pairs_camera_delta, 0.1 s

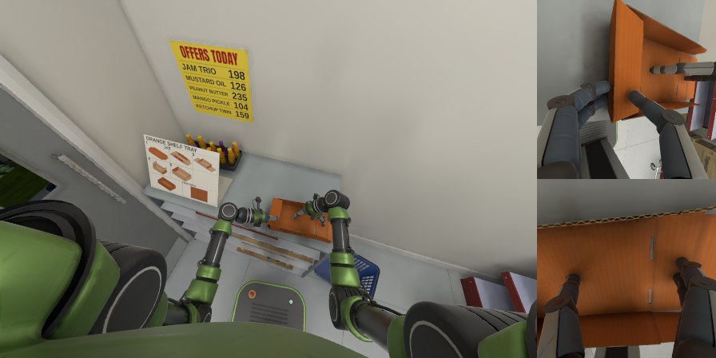R 201 204 895, 1 58 82, 98 16 -12, 126, tips 0 -75 146, 12 73 146, -12 73 147. L 16 189 852, 53 26 81, 85 -9 -52, 26, tips 0 11 147, 12 -30 147, -12 -33 147. Base. Camera 862, 0 -58 -81

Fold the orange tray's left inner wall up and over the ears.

R: position x=-1 y=-3 z=-9 rotation rx=-0.7 ry=+0.8 rz=-0.7 thumb thumb_x=+0 thumb_y=+2 thumb_z=+0 index index_x=+0 index_y=-2 index_z=+0 middle middle_x=+0 middle_y=-4 middle_z=+1 | L: position x=+0 y=+9 z=+12 rotation rx=+0.8 ry=-7.5 rz=+5.4 grip=-16 thumb thumb_x=+0 thumb_y=-7 thumb_z=-4 index index_x=+0 index_y=+5 index_z=-1 middle middle_x=+0 middle_y=+5 middle_z=-1 | base forward=+0 left=+0 turn_left=+0.0
